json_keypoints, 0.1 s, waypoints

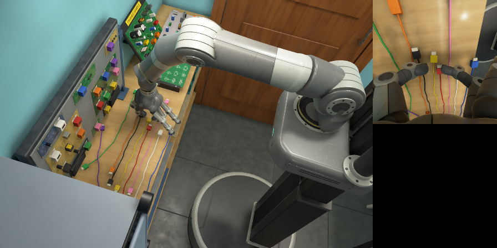R 612 -69 838, -4 0 -100, -99 11 4, 25, tips 0 -26 158, 30 125 157, 0 23 160, -30 124 157. Base. Camera 342 651 1946, 8 -56 -83, -95 -31 11
{"arm": {"points": [617.1, -70.0, 957.9, 634.6, -72.0, 837.1, 589.8, -67.0, 838.9], "thumb": [0.0, -25.6, 157.8], "index": [30.3, 125.0, 156.8], "middle": [0.0, 22.9, 160.1], "ring": [-30.3, 124.4, 156.7]}, "base": [0.0, 0.0, 0.000]}

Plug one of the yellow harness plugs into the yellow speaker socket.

{"arm": {"points": [618.3, -70.7, 942.9, 634.6, -72.1, 821.9, 589.7, -67.0, 824.3], "thumb": [0.0, -25.1, 157.8], "index": [30.3, 125.0, 156.9], "middle": [0.0, 23.5, 160.0], "ring": [-30.3, 124.2, 156.9]}}
